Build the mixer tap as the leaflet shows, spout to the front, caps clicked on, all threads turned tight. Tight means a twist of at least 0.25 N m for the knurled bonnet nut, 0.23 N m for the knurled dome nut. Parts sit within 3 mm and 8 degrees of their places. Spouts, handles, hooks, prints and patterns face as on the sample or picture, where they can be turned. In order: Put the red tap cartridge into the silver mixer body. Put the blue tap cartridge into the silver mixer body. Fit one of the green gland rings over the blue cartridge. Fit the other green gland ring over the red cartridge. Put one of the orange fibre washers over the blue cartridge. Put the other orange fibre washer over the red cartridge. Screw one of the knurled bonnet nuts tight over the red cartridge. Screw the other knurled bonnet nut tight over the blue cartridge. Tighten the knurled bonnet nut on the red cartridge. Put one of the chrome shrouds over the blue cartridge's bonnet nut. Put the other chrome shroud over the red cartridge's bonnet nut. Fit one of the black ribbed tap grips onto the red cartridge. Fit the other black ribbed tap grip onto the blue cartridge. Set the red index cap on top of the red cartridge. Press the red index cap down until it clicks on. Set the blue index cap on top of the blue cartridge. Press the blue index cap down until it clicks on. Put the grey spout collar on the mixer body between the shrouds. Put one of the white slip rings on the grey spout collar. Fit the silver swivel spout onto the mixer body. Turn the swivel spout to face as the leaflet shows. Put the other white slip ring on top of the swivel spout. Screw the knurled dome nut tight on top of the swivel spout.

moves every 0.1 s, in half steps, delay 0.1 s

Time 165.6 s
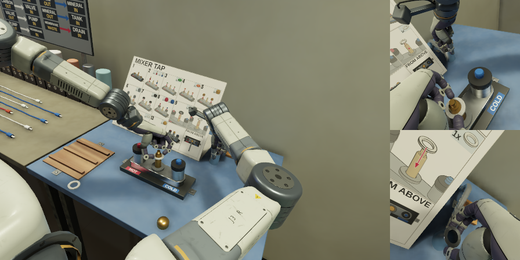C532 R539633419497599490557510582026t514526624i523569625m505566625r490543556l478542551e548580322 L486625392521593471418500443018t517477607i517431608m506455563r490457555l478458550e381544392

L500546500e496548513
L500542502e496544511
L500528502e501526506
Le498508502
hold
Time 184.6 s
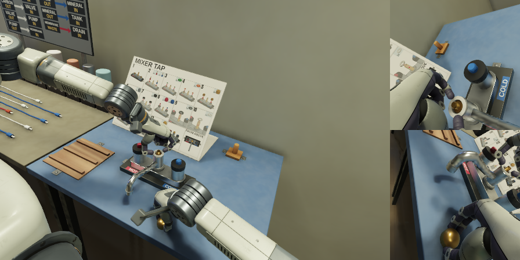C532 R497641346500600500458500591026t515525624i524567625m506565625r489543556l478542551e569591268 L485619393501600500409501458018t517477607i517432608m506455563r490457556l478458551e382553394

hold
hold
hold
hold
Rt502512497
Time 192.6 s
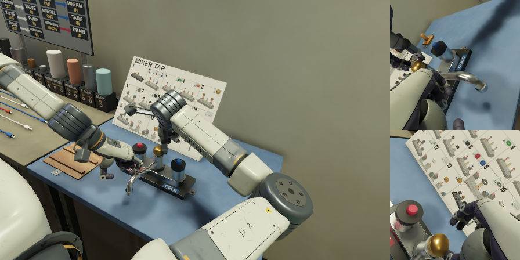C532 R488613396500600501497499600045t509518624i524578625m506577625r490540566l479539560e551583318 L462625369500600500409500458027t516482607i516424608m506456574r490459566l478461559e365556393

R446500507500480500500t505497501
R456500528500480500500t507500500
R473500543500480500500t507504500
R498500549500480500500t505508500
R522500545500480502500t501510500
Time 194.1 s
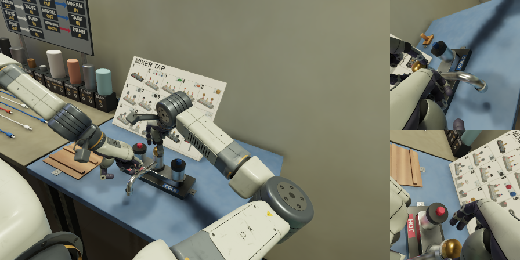C532 R480614395500600501457499590055t511508624i524578625m506577625r490540566l479539560e550584319 L462625369500600500409500458027t516482607i516424608m506456574r490459566l478461559e365556393

R491500550t506506500
R515500552t502510500
R541500537t498512500
R558502516t493510500
R556502486t491503500
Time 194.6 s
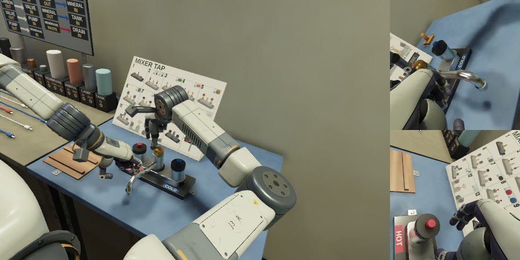C532 R482613404500600501457499591039t524523624i524578625m506577625r490540566l479539560e547583322 L461625369500600500409500458027t516482607i516424608m506456574r490459566l478461559e365556393

R542504460t489496500
R515504449t490489501e529498467
R487504449t495484502
R462502466t501483502
R447502487t506487501
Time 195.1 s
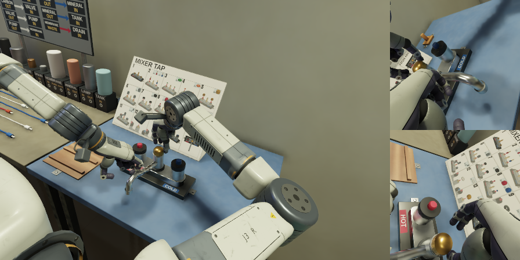C532 R485614395500600501457499590047t507515624i524578625m506577625r490540566l479539560e552584316 L462625369500600500409500458027t516482607i516424608m506456574r490459566l478461559e365556393

R450500517t508494501
R466500538t507500500
R493502550t505504500
R517500550t502510500
R541500536t497514500
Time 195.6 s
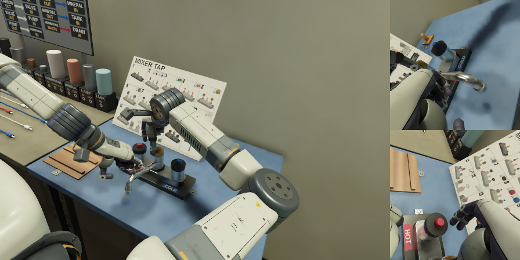C532 R478614401499600500457500590058t525504624i524578625m506577625r490540566l479539560e546584323 L461625369500600500409500458027t516482607i516424608m506456574r490459566l478461559e365556393

R558500516t493514500
R559504490t490508500
R551504465t486500501
R524506451t485490502
R501510449t482481503e522500474
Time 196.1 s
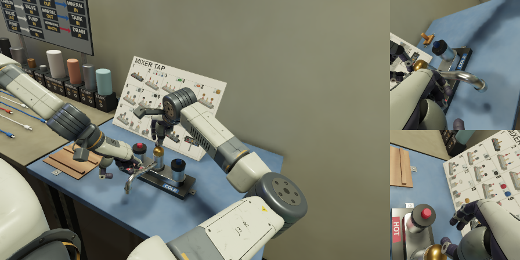C532 R485613400499600501458499591020t523542619i524578625m506577625r490540566l479539560e551584317 L461625369500600500409500458027t516482607i516424608m506456574r490459566l478461559e365556393

R493508461t481469505
Rt485459506
Rt490451506
Rt492444505
Rt494440503
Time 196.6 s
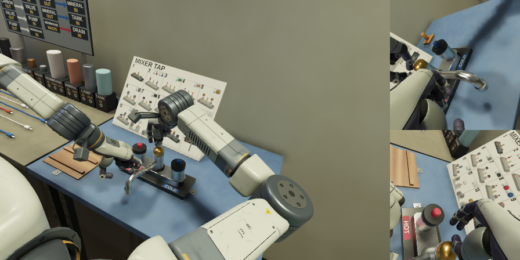C532 R482613397499600502457498590017t511545617i524578625m506577625r490540566l479539560e552583317 L461625370501600500409500458027t516482607i516424608m506456574r490459566l478461559e365556393

Rt496440503
R511514480t498441502
R492514479t500443501
R478514488t503444501
R474516504t509447501
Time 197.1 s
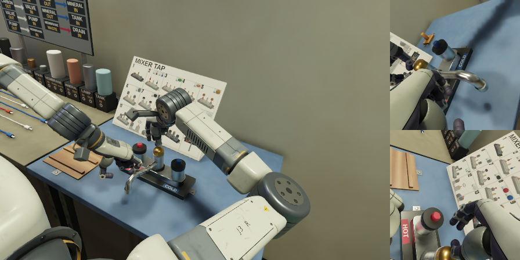C532 R480612398499600502457498590026t505536620i524578625m506577625r490540566l479539560e550583319 L461625370500600500409500458027t516482607i516424608m506456574r490459566l478461559e365556393

R487516519t514453501
R507518527t516462500
R533518525t517472499
R550518509t516480498
R557518488t510487498
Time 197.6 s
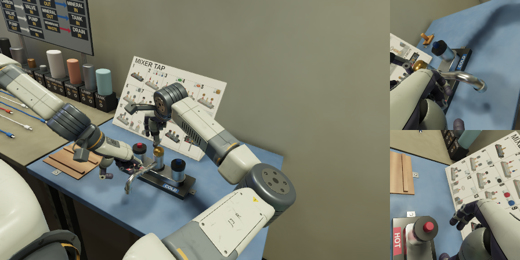C532 R481612405500600501457499590048t524514623i524578625m506577625r490540566l479539560e546582323 L461625369500600500409500458027t516482607i516424608m506456574r490459566l478461559e365556393

R553520464t504489499
R534518449
R510518443t491479502
R485518450t492474504
R466520469t492473505e496506503
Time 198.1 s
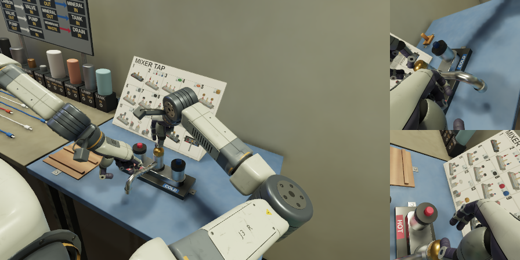C532 R484611397499600502458498591030t523533616i524578625m506577625r490540566l479539560e552583317 L461625369500600500409500458027t516482607i516424608m506456574r490459566l478461559e365556393

R460522493t494472505e483502519
R462522515t498473505
R477524532t503477504
R503524542t507482503
R529526538t509490502
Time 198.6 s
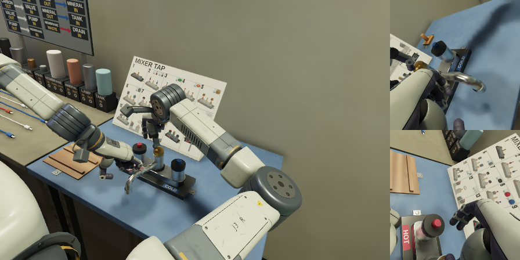C532 R478611401501600501457500590053t512509620i524578625m506577625r490540566l479539560e546582323 L461625368500600500409500458027t516482607i516424608m506456574r490459566l478461559e365556393

R550528522t508497502
R557528500t502502502
R553530477t496503502
R536530461t492501503
R514528453t484496503
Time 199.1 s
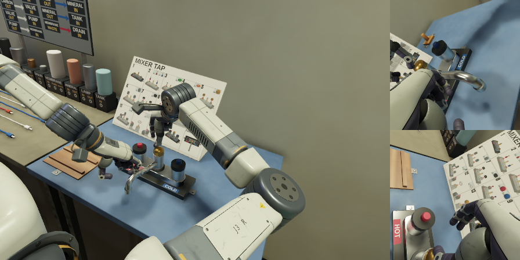C532 R485611400499600500458500591038t532524618i524578625m506577625r490540566l479539560e550582319 L461625369501600500409501458027t516482607i516424608m506456574r490459566l478461559e365556393

R502526455t483493505i500495500m501496500
R504524463t485490507 L504500501
R514522473t491487507m500496500
R515522483t494485508i500495500m500496500
Rt495484508m500496500
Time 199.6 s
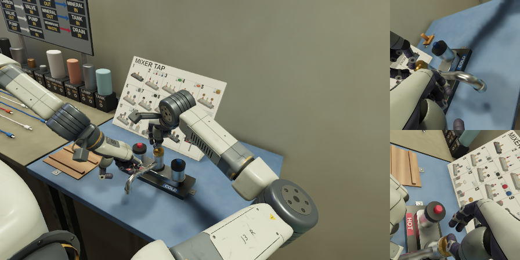C532 R484611393499600502457498590012t520545616i524572625m506572625r490540566l479539560e553584315 L461625369500600500409500458027t516482607i516424608m506456574r490459566l478461559e365556393

Rt495483508i500496500m500496500
R513520496496510499500t495484508i500496500m500496500
R512522498496532499500t495484508i500496500m500496500e502494500
R512522498496552499500t494484508i500496500m500496500e495498507
R512522498498564498500t494484507i500496500m500496500e488502514
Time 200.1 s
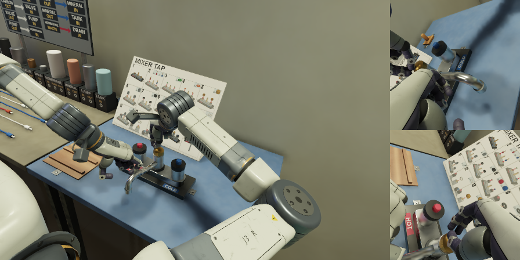C532 R484611392499600502473498596001t521550617i524565625m506566625r490540566l479539560e553582315 L461625368500600500409500458027t516482607i516424608m506456574r490459566l478461559e365555393

R512522500496566499500t494485507i500496500m500496500e481506522
R510524500496566499500t494486507i500495500m500500501e478504526
R512524500496566499500i500495500e473500531
R512524498496566499500t493488506i500495500m500500499
R512526500496566499500t493489506i500494500
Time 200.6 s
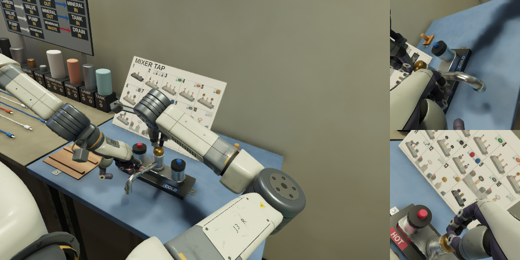C532 R484611392499600502525498597000t522550619i524560626m507566626r490540566l479539560e547581322 L461625368500600500409500458027t516482607i516424608m506456574r490459566l478461559e365556393

R512526500496566499500i499494499m500499499
R512526498496556499500t493490505i499492499
R512528498493534497500t493492504i499492499
Ri499492499
hold
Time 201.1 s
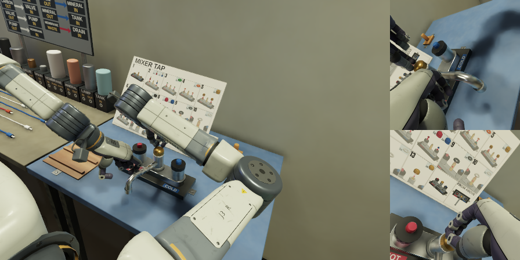C532 R484610393500600502556498583000t523549621i525558627m507566625r490540566l479539560e540582329 L461625369500600500409501458027t516482607i516424608m506456574r490459566l478461559e365556393

R512530498496502499500t492493504
hold
R512528498t492494503
R510520498t494504498i496485495m499492498r500500499l500500499
R508508499t495513493i494479492m499487495r500500498l500500498e506480499
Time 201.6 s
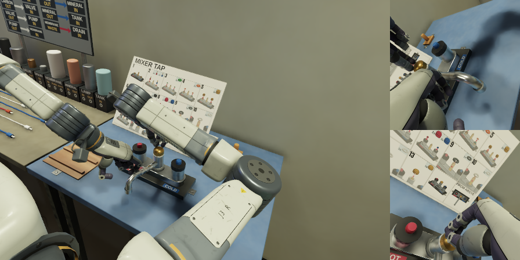C532 R484610393500600503556498583000t522550622i526558628m507566625r490540566l479539560e540581329 L461625368500600500409501458027t516482607i516424608m506456574r490459566l478461559e365556393

R510500498t495505497i496486496m499492497e508468499
R511494496496500501500t494487502i500506500m500502499r500501500l501500500e513468494
R510494496498486500500t496472503i500516498m500515502r500500501l500500501e518474487
R504496499500470500500t497472502m501516502r500500502e525478479
R500500500500460500500i499515498m500509501l500500501
